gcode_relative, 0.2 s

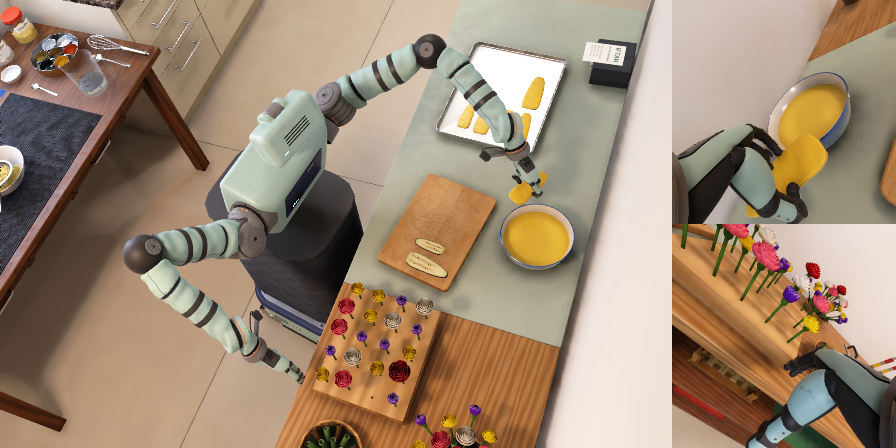R 338 -451 57, -5 1 -100, 100 0 -5, 81, tips 13 -10 103, 18 89 104, 3 90 105. L 667 291 77, 1 0 -100, -94 35 -1, 25, tips 13 -14 91, 14 -66 92, 5 -38 54. Base. Camera 962 -657 1672, -39 33 -86, 84 51 -18

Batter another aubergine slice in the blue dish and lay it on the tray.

T2 G91 G1 X-26.8 Y41.0 Z-0.7 A0.0 B0.2 C3.0 S10.5
